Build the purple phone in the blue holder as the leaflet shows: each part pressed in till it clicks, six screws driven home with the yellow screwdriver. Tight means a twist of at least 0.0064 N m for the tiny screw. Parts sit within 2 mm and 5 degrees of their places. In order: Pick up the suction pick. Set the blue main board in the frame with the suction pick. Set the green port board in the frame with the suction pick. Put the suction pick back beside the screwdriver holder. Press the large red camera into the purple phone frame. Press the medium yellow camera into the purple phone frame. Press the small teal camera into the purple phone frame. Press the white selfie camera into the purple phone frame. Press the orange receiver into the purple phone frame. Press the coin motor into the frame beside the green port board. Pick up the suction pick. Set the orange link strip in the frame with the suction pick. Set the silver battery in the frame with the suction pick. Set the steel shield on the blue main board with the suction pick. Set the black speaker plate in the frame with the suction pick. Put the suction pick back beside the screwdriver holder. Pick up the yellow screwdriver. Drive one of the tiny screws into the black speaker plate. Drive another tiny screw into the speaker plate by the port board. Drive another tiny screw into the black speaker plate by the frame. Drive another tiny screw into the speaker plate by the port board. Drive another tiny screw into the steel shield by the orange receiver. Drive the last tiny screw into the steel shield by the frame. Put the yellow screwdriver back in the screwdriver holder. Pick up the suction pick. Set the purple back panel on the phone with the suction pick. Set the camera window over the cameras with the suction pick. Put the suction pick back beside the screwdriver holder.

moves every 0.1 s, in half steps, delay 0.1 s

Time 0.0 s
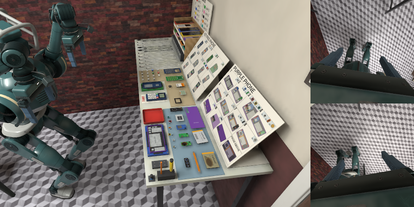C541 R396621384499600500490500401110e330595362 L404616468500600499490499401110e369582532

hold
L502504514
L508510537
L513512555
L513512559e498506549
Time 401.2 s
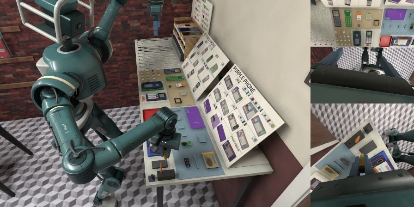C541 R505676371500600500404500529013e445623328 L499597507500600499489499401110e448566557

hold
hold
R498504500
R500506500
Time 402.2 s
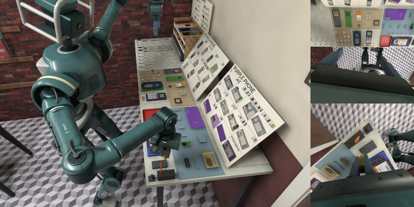C541 R505676371500600500404500529013e445623328 L499597507500600499489499401110e448566557

R500486500
R500486502500498500500
R499486504500490500500
R495482517500456500500
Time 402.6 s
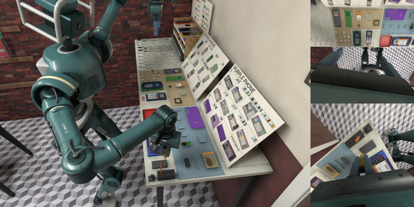C541 R505674371500600500404500529013e445622328 L499597507500600499489499401110e448566557

R491480530500418500500
R487484549500398500500
R482492564500394500500
R476498579500390502500
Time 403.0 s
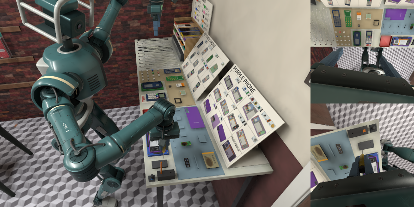C541 R503670379500600500405500469013e448622330 L499597507500600499489499401110e448566557

R472500590500390502500e542496532
R471500596500392500500
R473500595502392500500
R475500585502392502500
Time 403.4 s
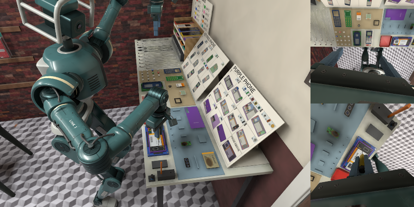C541 R497670398500600499457500410013e457621338 L499597507500600499489499401110e448567557

R477502574500390502500
R483504557500392500500
R485506545502394500500
R490506528502400500500
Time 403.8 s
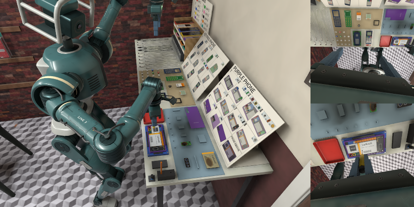C541 R493670413500600500535500406013e464622345 L499597507500600499489499401110e448567557

R494508515500414500500
R499506506500450500500
hold
R500500500500498500500
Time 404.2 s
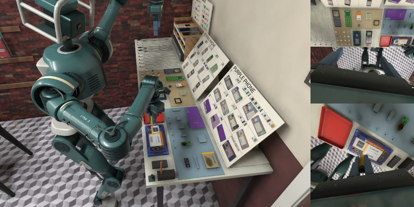C541 R492671416500600500576500435013e465623346 L499597507500600499489499401110e448567557

hold
hold
hold
R500504498
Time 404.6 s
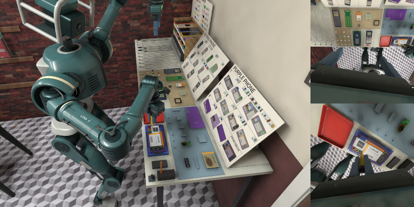C541 R492671416500600500576500435013e465623346 L499597507500600499489499401110e448567557

R497506496
R497508496
R500506498
R500506500
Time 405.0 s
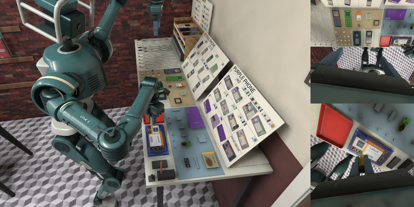C541 R491673415499600500576500435013e465624346 L499597507500600499489499401110e448567557

R500508500
hold
hold
hold
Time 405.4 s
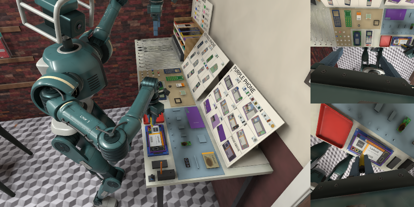C541 R491673415500600500576500435013e465624346 L499597507500600499489499401110e448567557

hold
hold
R500502502
R502498502
Re500492498
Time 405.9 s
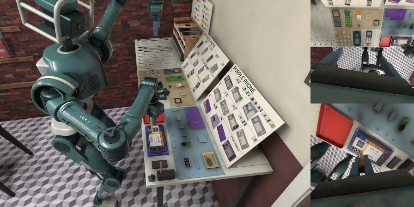C541 R491673416500600500576500435013e465624346 L499597507500600499489499401110e448567557

R500502500
R500506500
R500508500
hold
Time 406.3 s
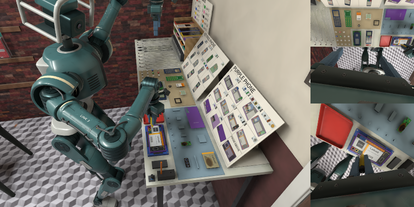C541 R491673416500600500576500435013e465623346 L499597507500600499489499401110e448566557

hold
hold
R500506500
R500508500500508500500
R500508500500546500500
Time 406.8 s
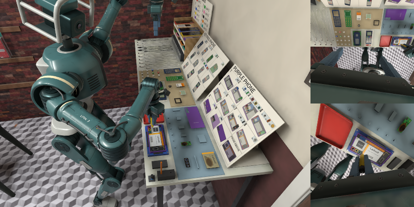C541 R491673416500600500575500434013e465623346 L499597507500600499489499401110e448566557

R502508498500588500500
R502508498500612500500
R500508498500616500500
R500508498500618500500
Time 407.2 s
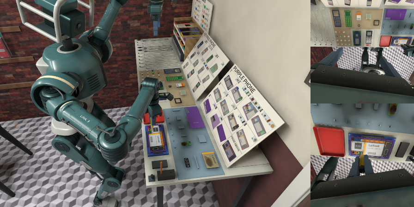C541 R492673416500600500521500402013e465624346 L499597507500600499489499401110e448566557

R500508498500616500500
R500508500500618500500e500502500
R500508500500616500500
R500508500500616500500
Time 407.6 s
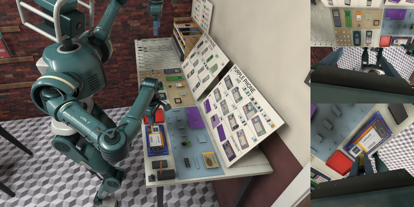C541 R492673415500600500450500413013e465625346 L499597507500600499489499401110e448566557

R500508498500616500500
R500508500500616500500
R500508500500616500500
R500508500500618500500
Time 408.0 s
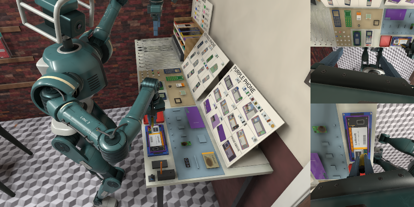C541 R491674415500600500400499491013e465626346 L499597507500600499489499401110e448567557

R500508500500616500500
R498508500500616500500
R498508500500618500500e498506498
R500508500500618500500e497504496
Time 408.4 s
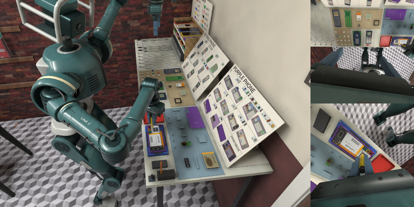C541 R491674415499600500420500560013e464627346 L499597507500600499489499401110e448567557

R500508500500616500500e500504502
R500508502500616500500
R500508502500616500500
R500508500500616500500
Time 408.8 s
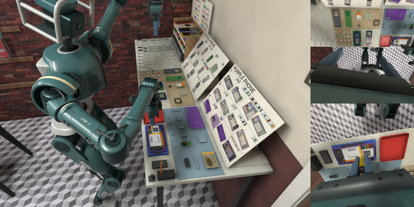C541 R491674415500600500492500600013e464628346 L499597507500600499489499401110e448567557

R500508500500616500500
R500508500500616500500
R502508500500618500500
R502508500500616500500
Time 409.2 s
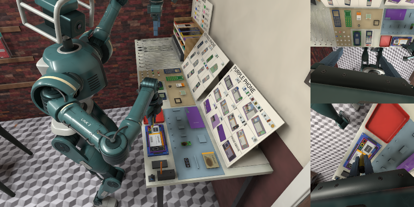C541 R491674416500600500577500564013e464630347 L499597507500600499489499401110e448567557

R502508500500610500500
R502502500500572500500
R500496500500520500500
R500494500500458500500
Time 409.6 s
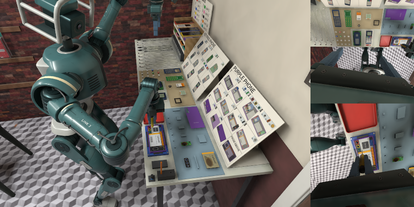C541 R491673416500600500600500509013e464631347 L499597507500600499489499401110e448567557

R500494500500410500500
R500498500500388500500e502486500
R500500500500384500500
R500500500500384500500
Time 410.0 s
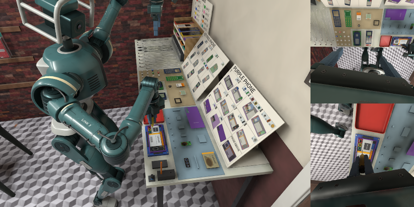C541 R491673416500600500575500566013e465629347 L499597507500600499489499401110e448567557

R498500498500384500500
R500500498500384500500
R500500498502384500500
R500500500502384500500
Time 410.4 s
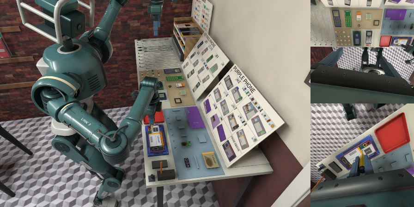C541 R491673415500600500500500600013e464628346 L499597507500600499489499401110e448567557

R500500500500382500500
R500500500500384500500
R500500500500384500500
R502500500500384500500
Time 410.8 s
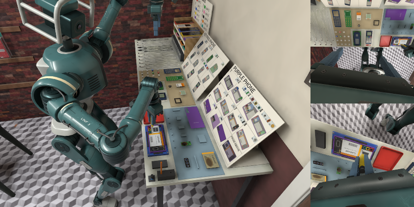C541 R491673415499600500425499566013e464627346 L499597507500600499489499401110e448567557

R502500500500382500500
R500500500500386500500e499486496
R500500500500384500500
R502500500500384500500
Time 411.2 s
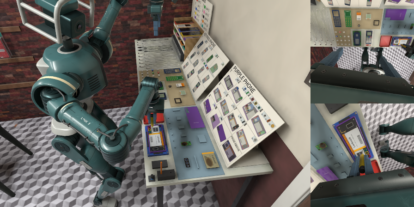C541 R491673415500600500401500487013e465625346 L499597507500600499489499401110e448566557

R502500500500382500500
R500500500500384500500
R500500500500386500500
R500500500500384500500
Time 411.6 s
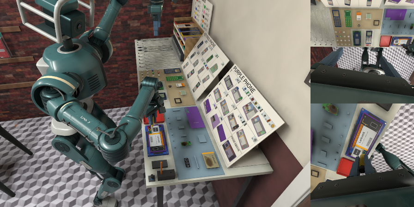C541 R491673415500600500445500417013e465625346 L499597507500600499489499401110e448566557

R500500500500382500500
R500502502500384500500
R500502502500384500500
R500502500500384500500
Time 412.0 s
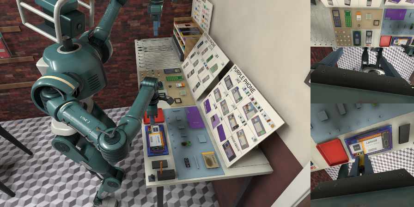C541 R492673416500600500527500404013e465625346 L499597507500600499489499401110e448566557

R500502500498392500500
R500504500498430500500
R500504500500472500500
R500506500
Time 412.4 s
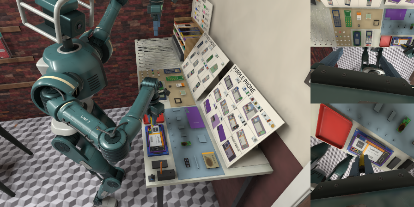C541 R492673416500600500578500438013e465624346 L499597507500600499489499401110e448566557

R500508500
hold
hold
hold
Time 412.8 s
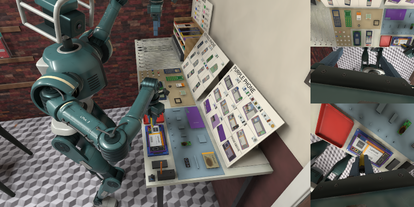C541 R492674416500600500579500438013e465624346 L499597507500600499489499401110e448566557

R500502500
R498496500
hold
R500500500
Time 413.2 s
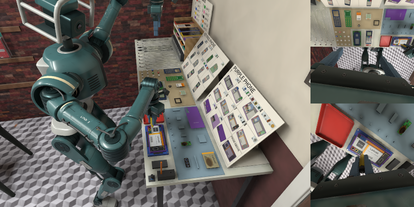C541 R491673416500600500579500438013e465624346 L499597507500600499489499401110e448566557

R500504500
R500504500
R500506500
R500508500
hold
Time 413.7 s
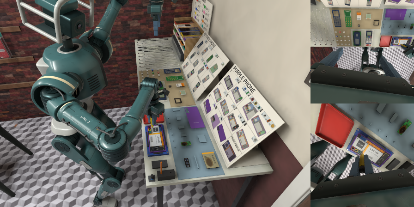C541 R491674416500600500578500438013e465625346 L499597507500600499489499401110e448566557

hold
R500508500
hold
hold
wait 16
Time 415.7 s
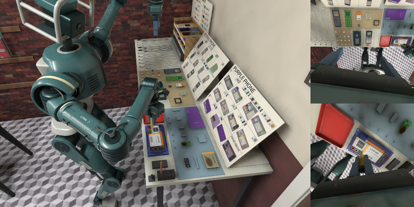C541 R491674416500600500578500438013e465625346 L499597507500600499489499401110e448566557

hold
hold
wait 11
R500508500500548500500
R500508500500594500500
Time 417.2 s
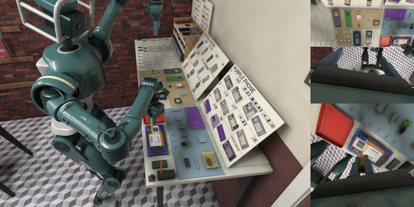C541 R491674416500600500570500429013e465625346 L499597507500600499489499401110e448566557

R500508500500614500500
R500508498500616502500e497506496
R500508498502618502500e498502498
R500508498500618500500
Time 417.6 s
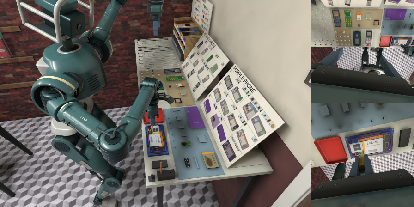C541 R491674415500600500504500400013e465625346 L499597507500600499489499401110e448566557

R500508500500616500500
R500508500500618500500
R500508500500618500500
R500508500500616500500
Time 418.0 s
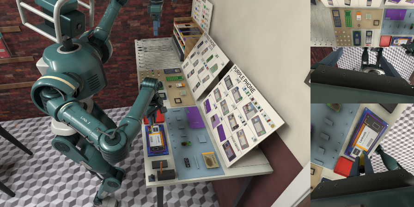C541 R491674415500600500420500440013e465626346 L499597507500600499489499401110e448566557

R500508500502616500500
R500508498502616500500
R498508500500618500500
R498508500500618500500
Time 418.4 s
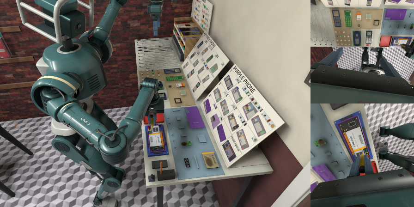C541 R491674415500600500402500520013e464628346 L499597507500600499489499401110e448566557

R498508500500618500500e500502502
R500508500500618500500
R500508500500618500500
R500508500500620500500
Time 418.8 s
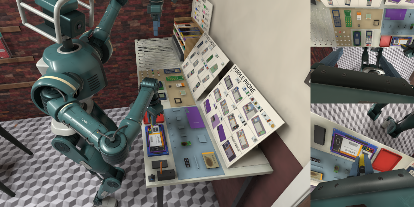C541 R491674415500600500450500587013e464629346 L499597507500600499489499401110e448567557

R500508500500618500500
R500508500500616500500
R500508500500616500500
R500508500500618500500
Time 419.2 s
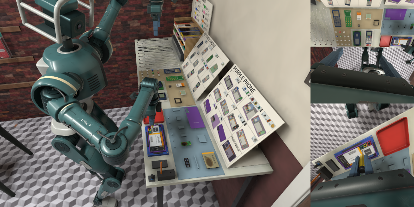C541 R491674416500600500533500594013e464631347 L499597507500600499489499401110e448567557

R500508500500618502500
R500508500500618502500
R500508500500618500500
R500508500500610500500
